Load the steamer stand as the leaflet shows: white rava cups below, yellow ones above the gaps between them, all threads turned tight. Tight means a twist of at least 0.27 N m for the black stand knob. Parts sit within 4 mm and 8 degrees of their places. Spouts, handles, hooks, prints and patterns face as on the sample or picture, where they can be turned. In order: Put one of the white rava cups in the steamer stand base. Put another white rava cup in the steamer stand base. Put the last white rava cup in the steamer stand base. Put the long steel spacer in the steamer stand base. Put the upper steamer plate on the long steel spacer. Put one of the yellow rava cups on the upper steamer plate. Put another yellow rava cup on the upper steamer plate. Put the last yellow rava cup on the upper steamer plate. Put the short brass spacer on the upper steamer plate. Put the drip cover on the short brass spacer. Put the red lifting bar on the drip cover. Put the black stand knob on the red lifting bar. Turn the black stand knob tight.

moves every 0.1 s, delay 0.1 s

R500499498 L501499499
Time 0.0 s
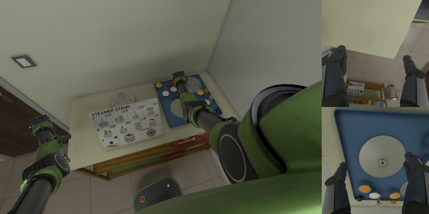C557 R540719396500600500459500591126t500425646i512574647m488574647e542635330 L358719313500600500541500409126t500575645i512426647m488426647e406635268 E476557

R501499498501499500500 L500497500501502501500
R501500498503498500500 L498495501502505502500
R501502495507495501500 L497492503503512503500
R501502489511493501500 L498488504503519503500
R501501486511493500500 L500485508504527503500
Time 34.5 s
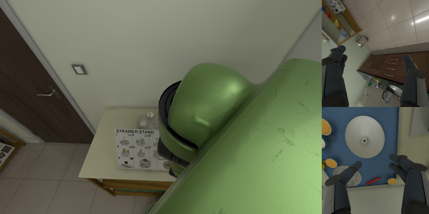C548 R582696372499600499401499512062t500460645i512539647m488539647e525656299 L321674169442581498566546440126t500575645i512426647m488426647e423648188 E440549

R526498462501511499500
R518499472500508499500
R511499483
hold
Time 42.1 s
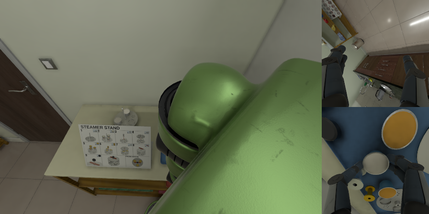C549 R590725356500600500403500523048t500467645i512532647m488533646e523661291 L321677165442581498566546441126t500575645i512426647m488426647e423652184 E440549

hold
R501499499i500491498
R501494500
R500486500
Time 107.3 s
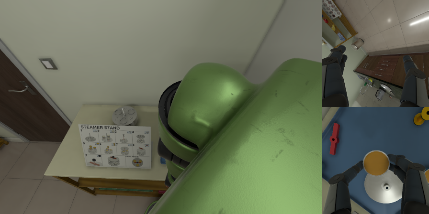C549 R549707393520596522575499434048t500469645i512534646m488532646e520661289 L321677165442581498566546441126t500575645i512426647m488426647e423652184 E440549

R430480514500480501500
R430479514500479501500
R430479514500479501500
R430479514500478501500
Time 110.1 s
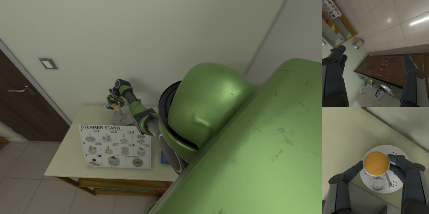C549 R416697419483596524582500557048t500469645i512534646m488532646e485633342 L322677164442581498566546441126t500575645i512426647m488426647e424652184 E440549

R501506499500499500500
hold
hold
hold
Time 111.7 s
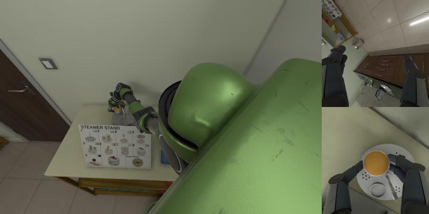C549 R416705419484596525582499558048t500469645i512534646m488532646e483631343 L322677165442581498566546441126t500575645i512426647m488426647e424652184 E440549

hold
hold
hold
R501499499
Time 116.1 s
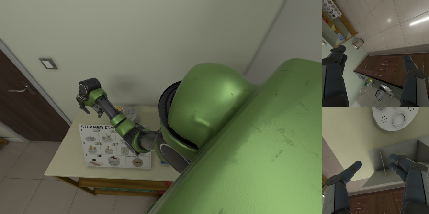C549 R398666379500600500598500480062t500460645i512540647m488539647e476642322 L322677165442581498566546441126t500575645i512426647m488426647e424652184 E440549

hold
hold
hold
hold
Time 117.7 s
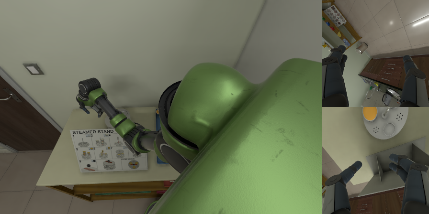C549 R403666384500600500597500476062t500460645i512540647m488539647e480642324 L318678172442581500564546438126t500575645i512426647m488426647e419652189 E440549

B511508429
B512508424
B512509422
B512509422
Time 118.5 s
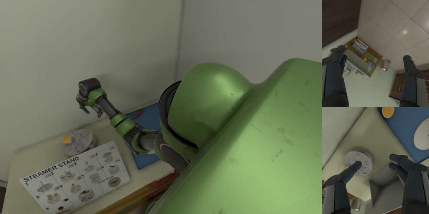C549 R405664384500600500596500473062t500460645i512540647m488539647e481640321 L313676175442581502562546436126t500575645i512426647m488426647e415650189 E440549

B509506447
B507505457
B505504469
B503502481
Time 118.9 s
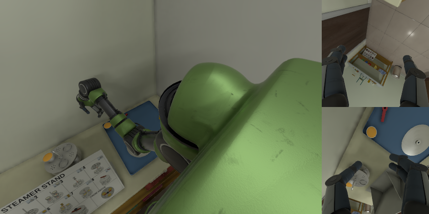C549 R404666387500600500597500476062t500460645i512540647m488539647e480641326 L318677175442581500564546438126t500575645i512426647m488426647e421651191 E440549

hold
hold
B500500500
R501502500 L501502500
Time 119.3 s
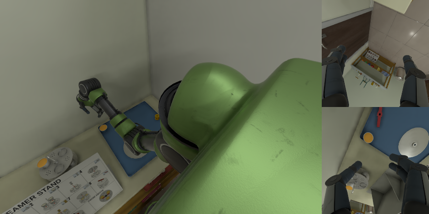C549 R401666384500600500598500479062t500460645i512540647m488539647e478641325 L321677170442581499565546440126t500575645i512426647m488426647e423651188 E440549

R501509500e499508501 L501508500e498508501
R501518500e499517501 L501517500e498517500
R501527500e499525500 L501527500e499525501
R501532500e500528500 L501532500e500528501
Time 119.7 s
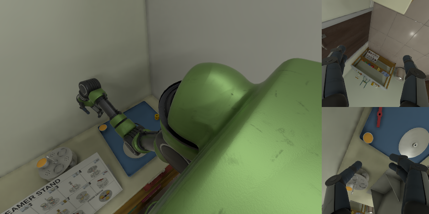C549 R400668384500600500598500479062t500460645i512540647m488539647e477644325 L320679170442581499565546440126t500575645i512426647m488426647e423654188 E440549

R501532500e500528500 L501532500e500528501
R502530500e500528500 L501529500e499528501
R502528500e499528501 L501528500e499528500
R501526500e499528501 L501526500e498528500
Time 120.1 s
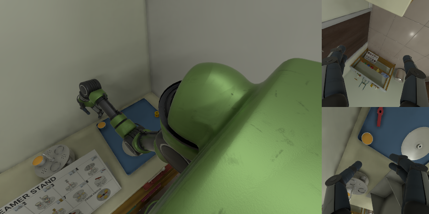C549 R402666381500600500598500479062t500460645i512540647m488539647e480641322 L323677167442581498566546440126t500575645i512426647m488426647e426651185 E440549

R501521499e497526502 L501521500e497527500
hold
hold
hold
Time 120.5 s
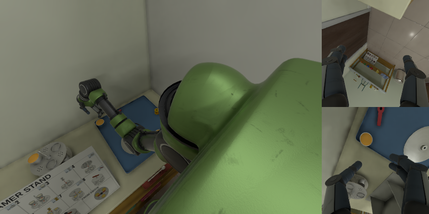C549 R396667381500600500598500479062t500460645i512540647m488539647e474642323 L318678167442581498566546440126t500575645i512426647m488426647e421652186 E440549

hold
hold
E510501
E536503
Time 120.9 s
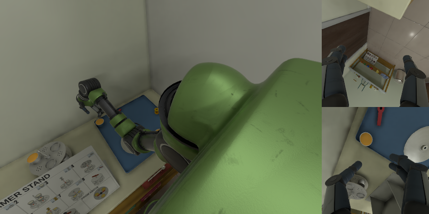C549 R398666381500600500598500479062t500460645i512540647m488539647e475641323 L319677167442581498566546440126t500575645i512426647m488426647e421651185 E440549

E567506
E590508
E592509
E572507
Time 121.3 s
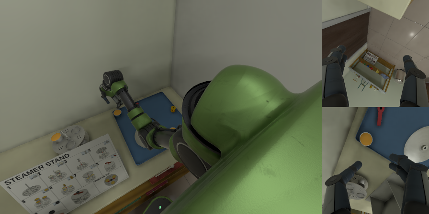C550 R426664394500600500593500463062t500460645i512540647m488539647e492640323 L312675196442581508555546430126t500575645i512426647m488426647e416650197 E456550

hold
hold
hold
hold
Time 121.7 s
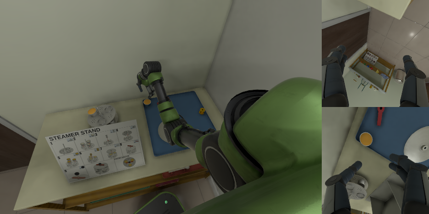C552 R474667408500600500580500439062t500460645i512540647m488539647e520643323 L312678248447581523534546418126t500575645i512426647m488426647e413653221 E467551

hold
hold
hold
R500505504t500494500i500506500m500507500
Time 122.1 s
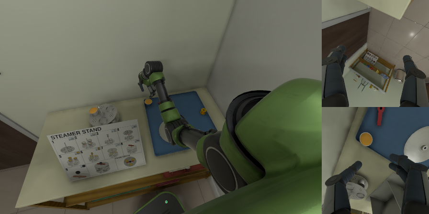C552 R476667409500600500579500439062t500460645i512540647m488539647e521643323 L312678251447581524533546417126t500575645i512426647m488426647e413653222 E467551

R499512508
R497524515500499501500t500495500m500505500
R496535521
R496547525
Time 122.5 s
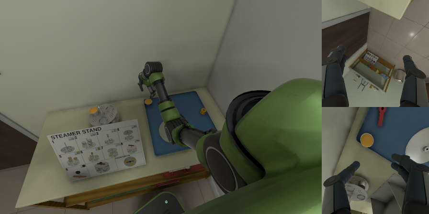C552 R476672412500600500579500439074t500454645i512545647m488545647e520641325 L312678251447581524533546417126t500575645i512426647m488426647e412653222 E467551

R497554526
R500555522
R502551517500501500500
R503539511
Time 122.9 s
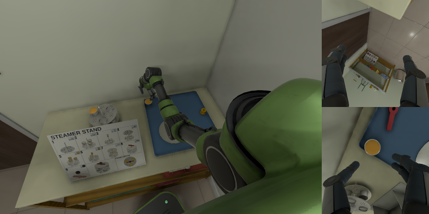C552 R474686419500600499579500439074t500454645i512545647m488545647e520638328 L312678251447581524533546417126t500575645i512426647m488426647e412653222 E467551

R503528506
R503516503501501500500
hold
hold
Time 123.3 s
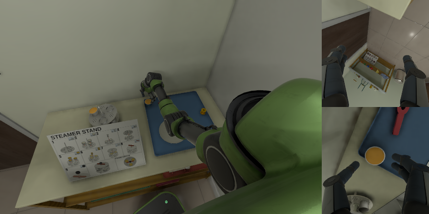C552 R475697422500600499579500438074t500454645i512545647m488545647e519636330 L312678250447581524533546417126t500575645i512426647m488426647e413653222 E467551

hold
hold
hold
R500505500t500505500i500495500m500495500
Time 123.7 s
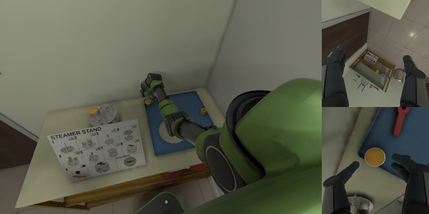C552 R475698422500600500579500438074t500454645i512545647m488545647e520636330 L312678251447581524533546417126t500575645i512426647m488426647e413653222 E467551

R499511500
R499516500t500505500i500495500m500495500
R500519500t500505500i500495500m500495500
R500517500t500505500i500495500m500495500
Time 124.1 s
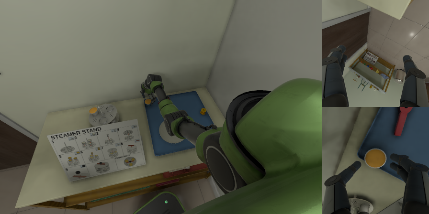C552 R475700422500600500579500438066t500458645i512541647m488541647e519636331 L312678251447581524533546417126t500575645i512426647m488426647e413653222 E467551

R501513499t500505500i500495500m500495500
R501507499501500500500t500505500i500495500m500495500
Rt500505500i500495500m500495500
Rt500501500i500495500m500495500
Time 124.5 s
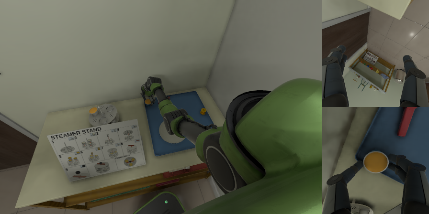C552 R475705422500600500579500438054t500464646i512535647m488535647e519635331 L312678251447581524533546417126t500575645i512426647m488426647e413653222 E467551

Rt500502500i500499500m500498500
Rt500507499i500496499m500496499
Rt500512498i500494499m500493499
R501500499t500512497i500492498m500492498
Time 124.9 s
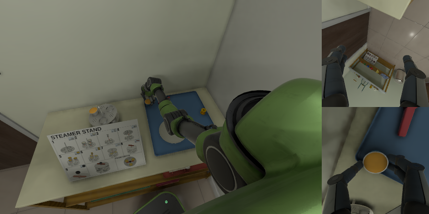C552 R475705422500600500579500438052t500465646i512534647m488534647e519635331 L312678251447581524533546417126t500575645i512426647m488426647e412653222 E467551

Rt500512497i500491498m500491498 L501499499
Ri500491499
Rt500511498
R501498499
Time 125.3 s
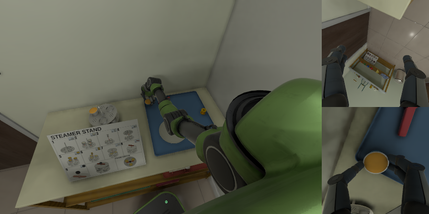C552 R475705422500600500579500438050t500467645i512534646m488533646e519635331 L312678250447581524533546417126t500575645i512426647m488426647e413653222 E467551

R501494499
R500487499
R495478497
R487471494500499500500
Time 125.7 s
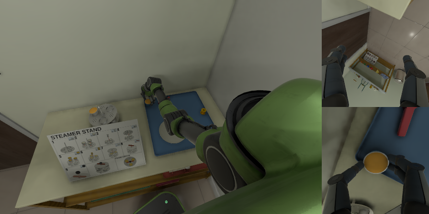C552 R475704422500600500579500438050t500467645i512534647m488534646e519636330 L312678250447581524533546417126t500575645i512426647m488426647e413653222 E467551

R472467487500498500500
R458467481500497500500
R447470477500497500500
R442473475500496500500
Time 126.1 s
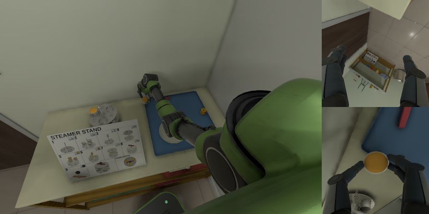C552 R466694418500600500580500440050t500467645i512534647m488534646e514636328 L312678250447581524533546417126t500575645i512426647m488426647e412653222 E467551

R439475474500496500500
R438476473500495500500
R438477473500495501500
R438477473500495501500
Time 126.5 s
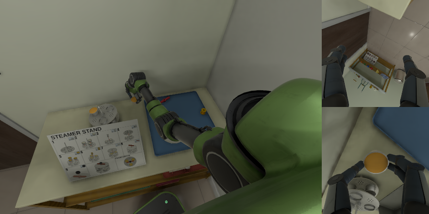C552 R447687410500600501582500443050t500467645i512534647m488534646e506634326 L312678250447581524533546417126t500575645i512426647m488426647e413653222 E467551

R438479472500495501500
R437480472500495500500
R440483473500496500500
R444486476500496500500
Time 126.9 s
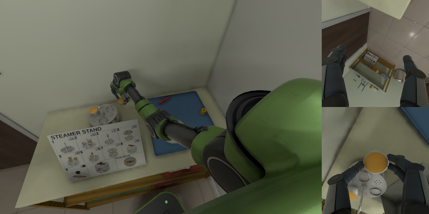C552 R427681402500600501585500448050t500467645i512534647m488534646e496628325 L312678250447581524533546417126t500575645i512426647m488426647e413653222 E467551

R454492480
R465497484
R478503489500499501500
R488507493
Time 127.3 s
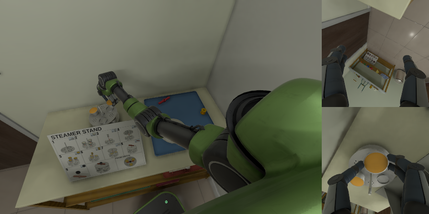C552 R414678396500600500587500450050t500467645i512534647m488534646e490623324 L313678250447581524533546417126t500575645i512426647m488426647e413653222 E467551

hold
hold
hold
hold
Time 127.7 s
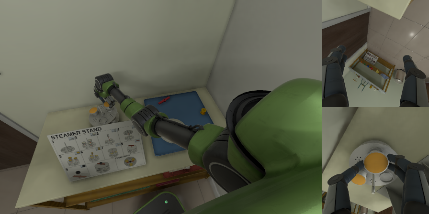C552 R411681394500600500587500451050t500467645i512534647m488534646e488622324 L313678250447581524533546417126t500575645i512426647m488426647e413653222 E467551

R502504499500500499500
R502509499501500498500
R502513499
R502514499
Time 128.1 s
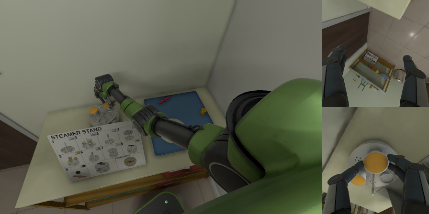C552 R411682394501600501587499451050t500467645i512534647m488534646e487621324 L313678250447581524533546417126t500575645i512426647m488426647e413653222 E467551

R501512499
R502510499
R502505499500500500500
R502503499
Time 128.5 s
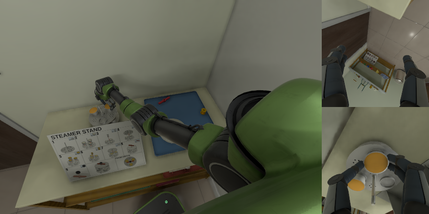C552 R410686394502600501587499451050t500467645i512534647m488534646e487620324 L313678250447581524533546417126t500575645i512426647m488426647e413653222 E467551

hold
hold
hold
hold
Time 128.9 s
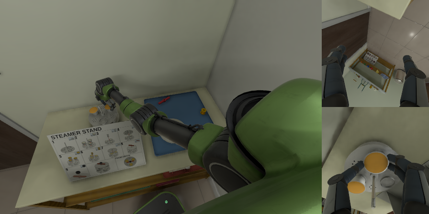C552 R410687394502600501587499451050t500467645i512534647m488534646e486620325 L312678250447581524533546417126t500575645i512426647m488426647e413653222 E467551

hold
hold
R503499499
hold
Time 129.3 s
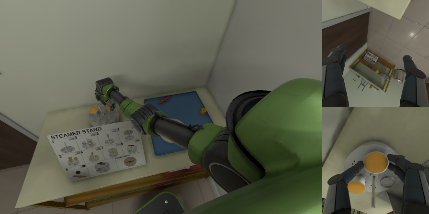C552 R410687394502600501587499451050t500467645i512534647m488534646e486620325 L313678250447581524533546417126t500575645i512426647m488426647e413653222 E467551

hold
hold
Rt500508499i500493499m500493499
R502499499500499500500t500503500i500497500m500498500
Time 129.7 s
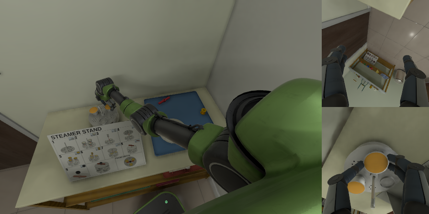C552 R411687394502600501587499451050t500467645i512534647m488534646e487620325 L313678250447581524533546417126t500575645i512426647m488426647e413653222 E467551

Rt500499500i500501500m500501500
Rt500498500i500502500m500502500
Rt500497500i500503500m500503500
Rt500496500i500504500m500504500
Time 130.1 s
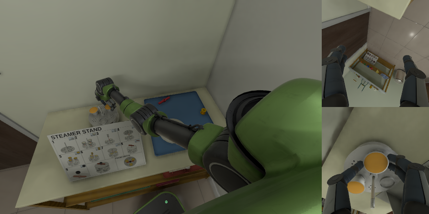C552 R411687394502600501587499451054t500464645i512535647m488535647e487620325 L312678250447581524533546417126t500575645i512426647m488426647e413653222 E467551

Rt500496500i500504500
Rt500497500
hold
R502497499t500496500i500504500m500504500
